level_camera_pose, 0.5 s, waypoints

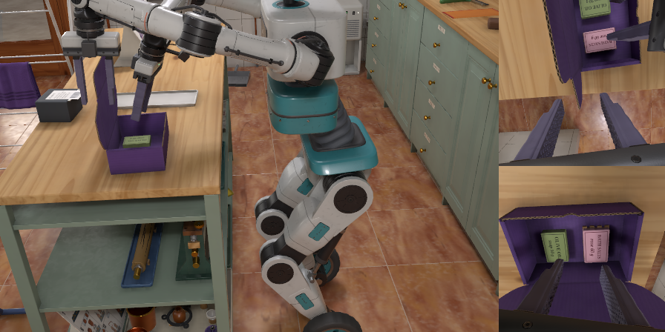R -336 622 1415, -32 95 -1, -11 -4 -99, 56. L -403 524 1282, -7 100 -1, 99 7 8, 56. Base. Camera 762, -2 50 87, 100 4 0
R416655604468595499489496401056 L399631571493600499599507508056 B500500500

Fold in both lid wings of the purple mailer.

R415643628478598503436489424056
